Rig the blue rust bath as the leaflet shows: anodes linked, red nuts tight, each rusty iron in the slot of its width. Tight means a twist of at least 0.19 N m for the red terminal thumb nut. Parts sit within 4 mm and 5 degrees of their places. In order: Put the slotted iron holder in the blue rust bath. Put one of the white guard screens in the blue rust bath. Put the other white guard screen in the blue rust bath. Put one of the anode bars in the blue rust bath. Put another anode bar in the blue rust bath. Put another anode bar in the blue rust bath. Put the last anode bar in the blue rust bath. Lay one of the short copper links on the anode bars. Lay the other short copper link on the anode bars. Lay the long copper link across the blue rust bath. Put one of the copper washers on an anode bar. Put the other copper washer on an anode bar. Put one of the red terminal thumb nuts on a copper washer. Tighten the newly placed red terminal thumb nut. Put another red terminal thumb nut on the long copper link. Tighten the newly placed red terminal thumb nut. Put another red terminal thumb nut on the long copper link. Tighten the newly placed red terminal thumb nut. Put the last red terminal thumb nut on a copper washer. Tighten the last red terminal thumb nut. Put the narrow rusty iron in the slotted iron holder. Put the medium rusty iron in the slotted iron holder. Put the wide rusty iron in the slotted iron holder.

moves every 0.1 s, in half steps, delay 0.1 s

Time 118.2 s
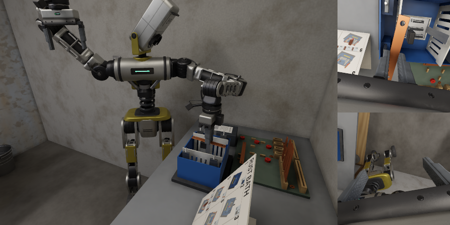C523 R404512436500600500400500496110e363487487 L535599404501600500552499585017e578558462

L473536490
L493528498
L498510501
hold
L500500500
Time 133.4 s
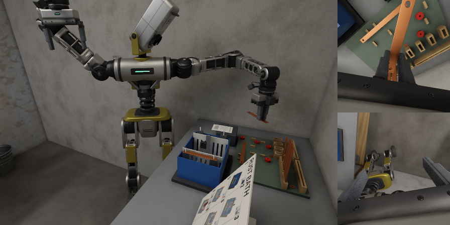C523 R404512436500600500400500496110e363487487 L606597449500600500596500529017e593535520

L394500493501450502500
L396498492501448502500
L396498492501448502500
L394500493500450500500
L398504493500450500500
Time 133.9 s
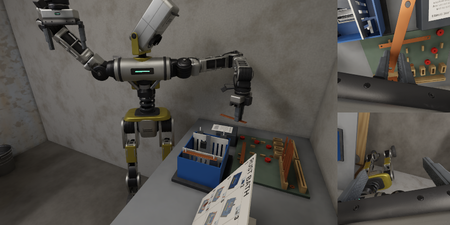C523 R404512436500600500400500496110e363487487 L578596447500600500572500570017e593536517

L404512493501450502500
L432528494501464502500
L465540497
L487532500
L498512501
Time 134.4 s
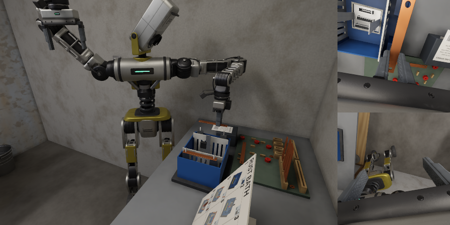C523 R404512435500600500400500496110e363487487 L557602446500600501544499590017e595542507

hold
hold
L502514499
L504526499498500501500
L502520499
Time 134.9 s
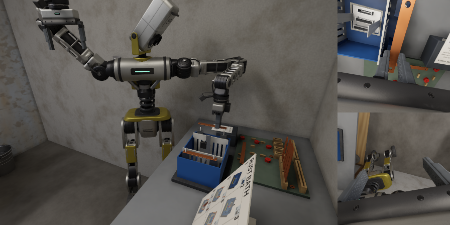C523 R404512436500600500400500496110e363487487 L557605446500600500544500590017e595543507

hold
hold
hold
L499502498
L499508498
L498510501
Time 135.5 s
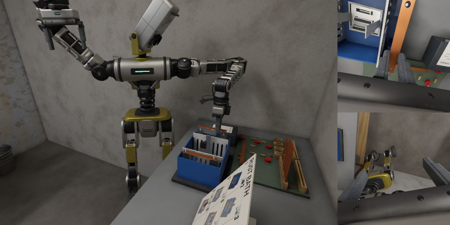C523 R404512436500600500400500496110e363487487 L557608446500600499544501590017e595543507

L498510501
L500506500
hold
hold
hold
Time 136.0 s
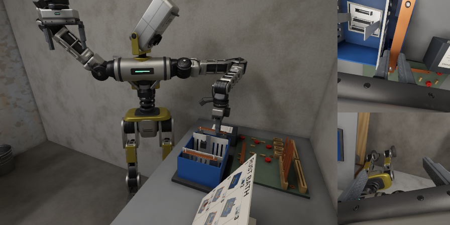C523 R404512436500600500400500496110e363487487 L557610445500600499544501590017e595543506

L500512500
L500522500
L500518500
L500506500500500500512
hold
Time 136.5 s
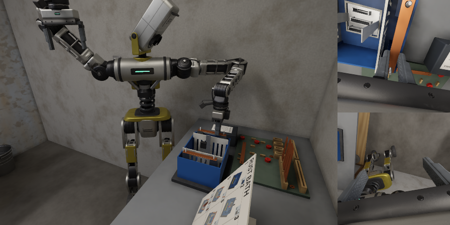C523 R404512436500600500400500496110e363487487 L557613445500600500544501590017e595544506

hold
hold
L500496500
L503474501
L507454502500502500500
L520452504499520498500
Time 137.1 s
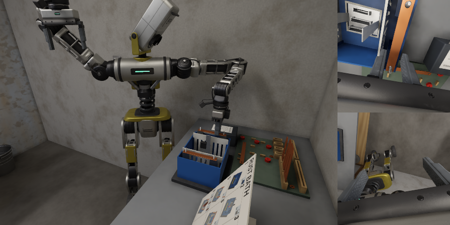C523 R404512436500600500400500496110e363487487 L557611446500600500544500590029e595543506

L534462505499540498500
L544476506499554498500
L549488506497562499500e497486533
L551496506497564499500
L553500505497564499500
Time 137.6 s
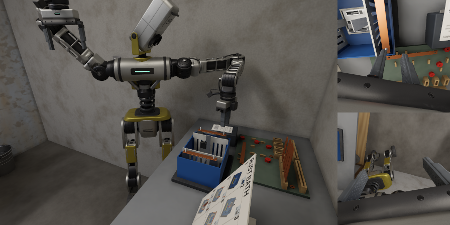C523 R404512436500600500400500496110e363487487 L567602447501600498574501567029e594538514

L553508507499564498500
L554514509497564499500
L556520508497564499500
L553528507497564499500
L549534506497564499500
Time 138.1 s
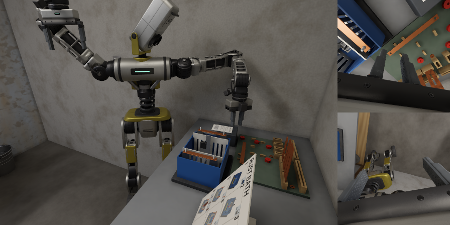C523 R404512436500600500400500496110e363487487 L581604449500600496599501513029e593534521

L547540507497564499500
L542550506498556501500
L535562505498544501500
L524580502497526499500
L511594502
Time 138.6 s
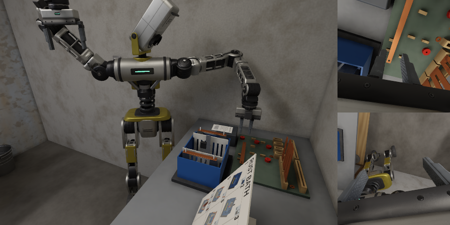C523 R404512436500600500400500496110e363487487 L593617451497600495592501461029e593534520

L505584502
L501560502
L500532500
L499510498500500500500
hold
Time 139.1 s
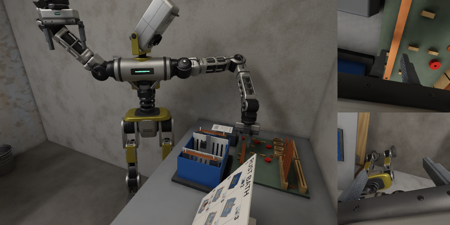C523 R404512436500600500400500496110e363487487 L595636451497600494591500457029e594540513

hold
L500516500
L500532500
L499538498
L502534499
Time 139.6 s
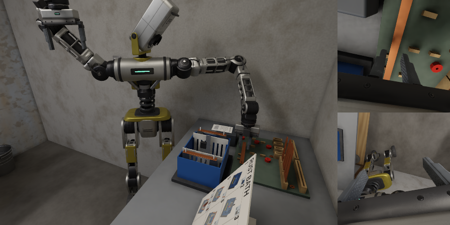C523 R404512436500600500400500496110e363487487 L595639451497600495590500457029e594541511

L500526500
L501518502
L500510500
hold
hold
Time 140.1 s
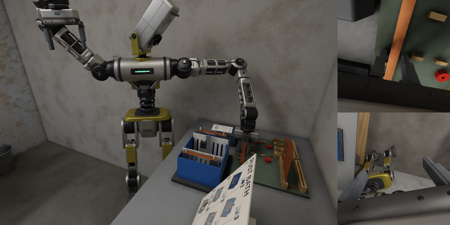C523 R404512436500600500400500496110e363487487 L595646451497600495590500457029e595544509

L500500500500500500471
hold
hold
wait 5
L500496500
L500480500
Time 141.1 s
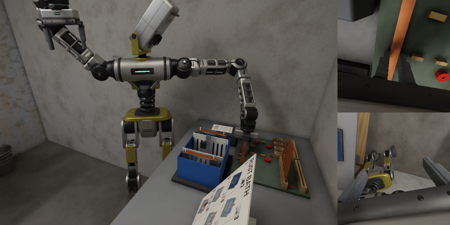C523 R404512436500600500400500496110e363487487 L595646451497600495590500457017e595544509

L500464500
L500460500
L500464500
L499478498
L500492500
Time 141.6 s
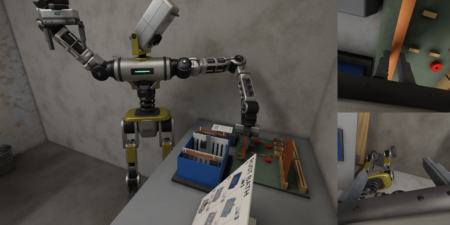C523 R404512436500600500400500496110e363487487 L595637451497600495590500457017e594540512

hold
hold
L494470496
L486440490
L466424476
L449424463502502499500
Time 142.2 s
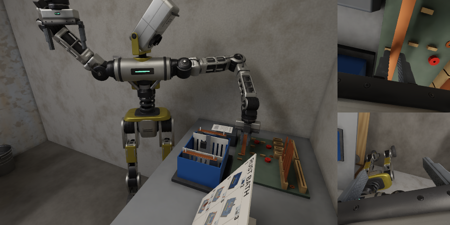C523 R404512436500600500400500496110e363487487 L594631450497600495590500457017e594538514

L439426453504502499500
L434428451
L430432450502500499500
L427438447504500499500
L423448442504502499500e498538422
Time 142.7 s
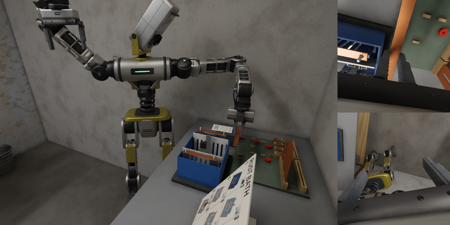C523 R404512436500600500400500496110e363487487 L577610438498600496590500457017e595542509

L421456438e491532412
L419466439502500499500
L421480445503500497500
L444510460
L472534480500502500500
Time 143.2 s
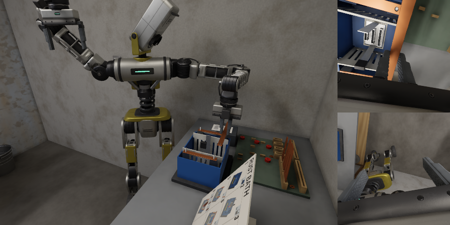C523 R404512436500600500400500496110e363487487 L556600422500600500590500456017e591551485

L492530494
hold
hold
hold
L501512502500498500500
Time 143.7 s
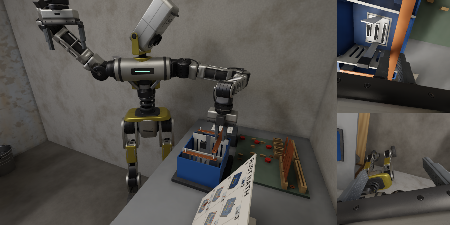C523 R404512436500600500400500496110e363487487 L552605419500600500590500455017e589553481

L501522502501498502500
L500520500
L500514500
L498512501
L500510500
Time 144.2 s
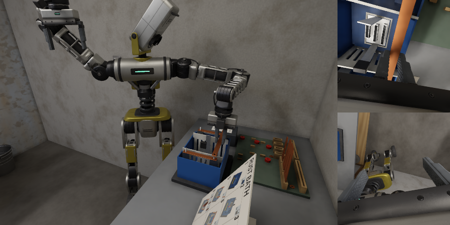C523 R404512436500600500400500496110e363487487 L552609419499600500590501456017e589554481

L500506500
hold
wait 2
L500508500
L500516500
L500514500
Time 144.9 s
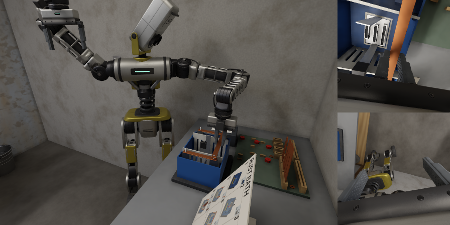C523 R404512436500600500400500496110e363487487 L552611419499600500590501456017e589555481

L500506500500500500512
L500500500
hold
hold
L500496500
L504474501
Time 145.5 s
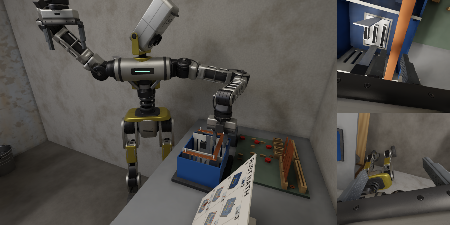C523 R404512436500600500400500496110e363487487 L552613419499600500590501456029e589556481

L514454504500496500503
L543458515500478500500
L576478524500460500500
L595498530500450500500
L602512532500448500500
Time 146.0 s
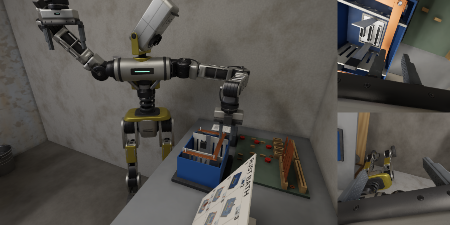C523 R403512436500600500400500496110e363487487 L562605422499600500596501471032e592551488

L604520531500448500500
L605524533502448499500
L602530532502448499500
L602534530499450498500
L598540532499452498500
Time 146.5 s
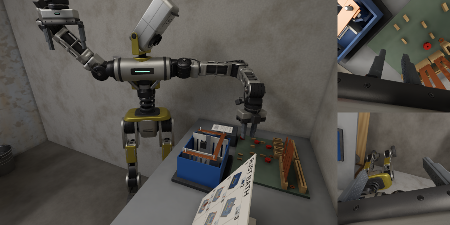C523 R404512436500600500400500496110e363487487 L590610431499600500598501520032e594546502

L596544532500454500500
L595548530500454500500
L595552528502454499500
L588556527502454499500
L578560524499456498500
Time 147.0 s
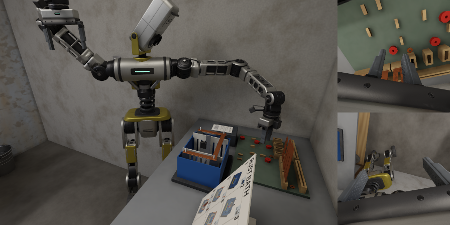C523 R404512436500600500400500496110e363487487 L616623440499600500580500561032e595546504

L552560516499472498500
L524554509
L507534502
hold
hold
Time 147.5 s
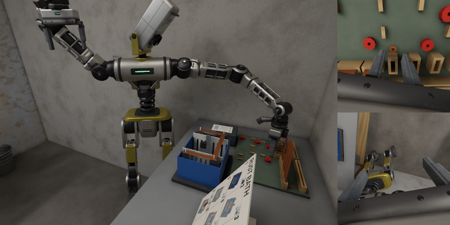C523 R404512436500600500400500496110e363487487 L628637443499600500565500576032e594552499

hold
L497516499
L497532497499502498500
L497538499
L500536500
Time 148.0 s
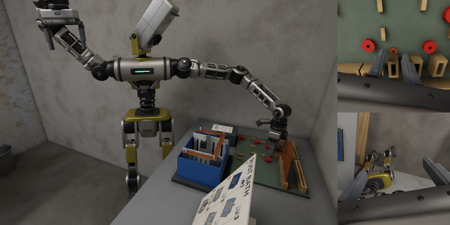C523 R404512436500600500400500496110e363487487 L628640443500600500565500576032e594553498

L500528500
L500518500
L500510500
Le500496494
hold
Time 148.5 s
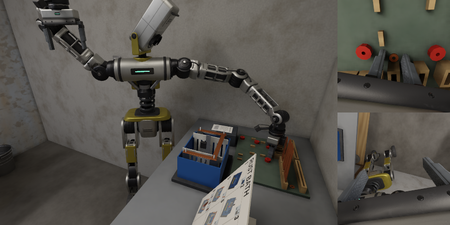C523 R404512436500600500400500496110e363487487 L628647443501600500566500575032e593556496

hold
hold
L500502500500500500468
hold
hold
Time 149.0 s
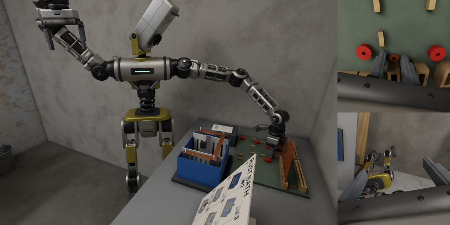C523 R404512436500600500400500496110e363487487 L628647443500600500566500575016e593556495

hold
L500492500
L500474500
L500460500
L500458500
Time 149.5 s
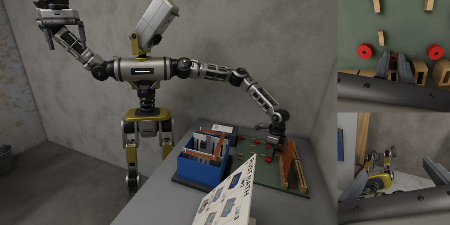C523 R404512435500600500400500496110e363487487 L628644443501600500566500575016e593554496

L500470500
hold
L499498498
hold
hold
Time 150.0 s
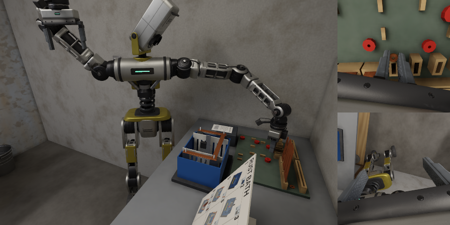C523 R404512436500600500400500496110e363487487 L628638443500600500566500575016e594551499

L491472499500502500500
L477446495500506500500
L450438486500516500500
L422444476501526502500
L408450473501532502500
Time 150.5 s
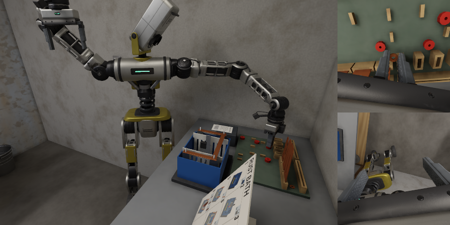C523 R404512436500600500400500496110e363487487 L620627441501600500572500569016e594547503

L404454474501534502500
L404456474501532502500
L403456472500532500500
L401458471500532500500
L401460471501532502500
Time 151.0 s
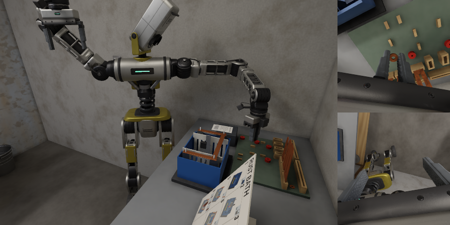C523 R404512436500600500400500496110e363487487 L594615433501600500590499544016e595545505

L401462471501534502500
L399466472501534502500
L399468472501534502500
L398468470500534500500e486518437
L398472470500534500500e483514432
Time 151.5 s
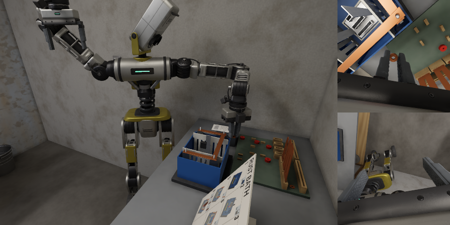C523 R404512436500600500400500496110e363487487 L566605425500600500599500514016e593549494

L396474470501534502500
L396478470501534502500
L396478470500536500500
L396480470500536500500
L396482470500534500500
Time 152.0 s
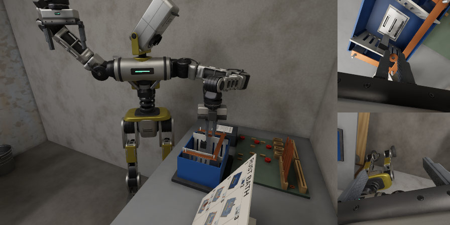C523 R404512436500600500400500496110e363487487 L538598417500600500598500480016e586554473

L401488471500534500500
L410496474501534502500
L439518483501522502500
L470538493
L491530499498500501500
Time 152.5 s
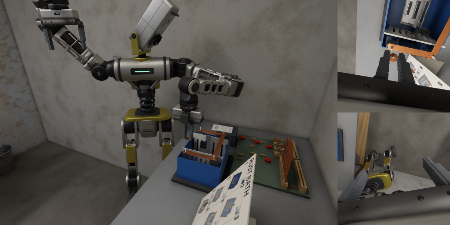C523 R403512435500600500400500496110e363487487 L516599410500600501590500456016e572557455

L497510499
hold
hold
L502514499
L502526499
L500530500
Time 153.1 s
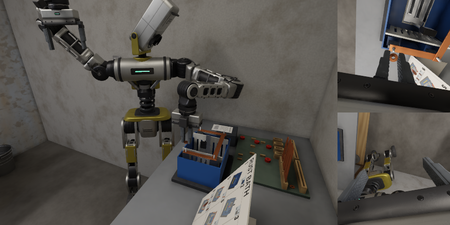C523 R404512436500600500400500496110e363487487 L516602410500600500590500456016e571559455

L500524500
L500514500
hold
hold
hold
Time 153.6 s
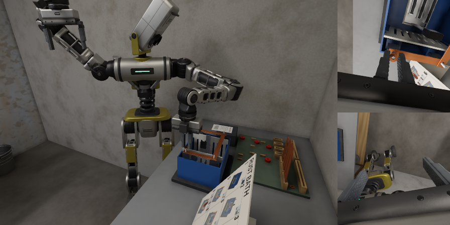C523 R404512436500600500400500496110e363487487 L516608410500600500590500456016e571561455

L498504501
L498508501
L499510503
L500510500
hold
L500502500
